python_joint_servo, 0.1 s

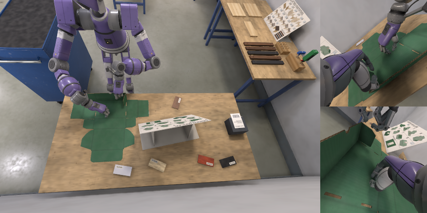R joints 72 26 -56 75 76 -59 -52, 554 -46 16, 11 1 -99, 17 98 3, 8, tips 16 40 121, 20 63 124, 4 63 124, -12 68 122. L joints 55 31 -47 125 17 -94 50, 454 75 96, 1 0 -100, -99 12 -1, 8, tips 17 -28 108, 19 -58 106, 6 -45 63, -10 -42 56. Torso joints 444. Base. Camera 1019 259 1039, -44 10 -89, 8 99 8
right.servo_j([1.264, 0.459, -0.984, 1.306, 1.334, -1.032, -0.905])
right.gripper.move(0.008)
right.move_thumb(0.016, 0.040, 0.121)
right.move_index(0.020, 0.063, 0.124)
right.move_middle(0.004, 0.063, 0.124)
right.move_ring(-0.012, 0.068, 0.122)
left.servo_j([0.964, 0.534, -0.828, 2.189, 0.305, -1.647, 0.865])
left.gripper.move(0.008)
left.move_thumb(0.017, -0.028, 0.108)
left.move_index(0.019, -0.058, 0.106)
left.move_middle(0.006, -0.045, 0.063)
left.move_ring(-0.010, -0.042, 0.056)
torso.move(0.444)
base.move(0.000, 0.000, 0.000)

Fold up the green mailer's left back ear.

right.servo_j([1.257, 0.455, -0.996, 1.281, 1.322, -1.033, -0.918])
right.gripper.move(0.027)
right.move_thumb(0.015, 0.026, 0.124)
right.move_index(0.021, 0.070, 0.126)
right.move_middle(0.004, 0.067, 0.125)
left.servo_j([1.005, 0.565, -0.800, 2.186, 0.369, -1.600, 0.780])
left.gripper.move(0.026)
left.move_thumb(0.016, -0.016, 0.108)
left.move_index(0.016, -0.075, 0.107)
left.move_middle(0.006, -0.045, 0.069)
left.move_ring(-0.010, -0.042, 0.061)
